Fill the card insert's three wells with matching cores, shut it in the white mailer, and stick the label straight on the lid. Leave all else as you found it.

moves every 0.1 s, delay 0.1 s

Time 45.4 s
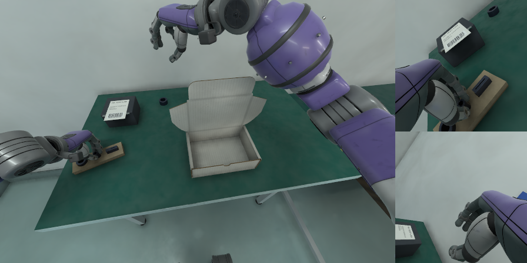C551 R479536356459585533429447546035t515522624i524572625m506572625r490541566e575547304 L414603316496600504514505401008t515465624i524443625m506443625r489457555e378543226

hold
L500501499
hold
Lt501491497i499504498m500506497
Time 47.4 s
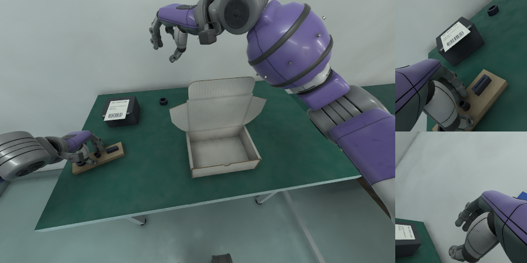C551 R480536356459585532429447546035t515522624i524572625m506572625r490541566e575547304 L414603316496600504514505401033t515480625i524432625m506432625r490460566e378544226

R522492503503489497500 L499484500501500501500t500504500i500495500m500495500
R533488505505481495500 L494478502507497504500t500507499i500490500m500489500
R539485505506476494500 L487476505514495506500t500512499i500485500m500485500
R535485504506480496500 L474480511517492507500t500515500i500483500m500483500
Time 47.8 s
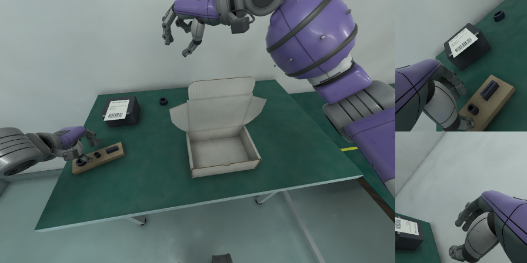C551 R490533357457586528418450528035t515522624i524572625m506572625r490541566e580544303 L412596316492599511517512402044t515484625i524426625m507425625r490460566e377541225

R525489502504487498500 L464485516515489507500t500513500i500485500m500485500
R513495502501493498500 L461488518512489505500t500508500
L465490516509491504500
R499500500500500500500 L473492512506494503500
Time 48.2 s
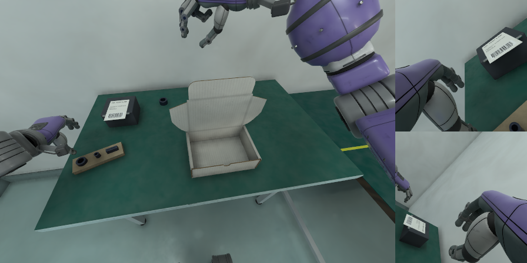C551 R499529358455586525413452511035t515522624i524572625m506572625r490541566e583541302 L397589324481594529528533410075t515498624i524409625m507408625r490460566e377539222

L482494508504496502500
L491497504
L498499502
hold
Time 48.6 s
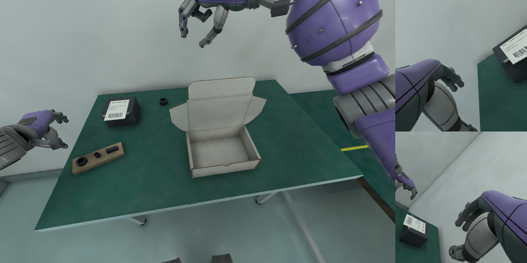C551 R499529358455586525413452511035t515522624i524572625m506572625r490541566e583541302 L390587327477592532532538413076t515499624i524408625m507408625r490460566e377539222

hold
hold
B497496500
B493490500
B488483500
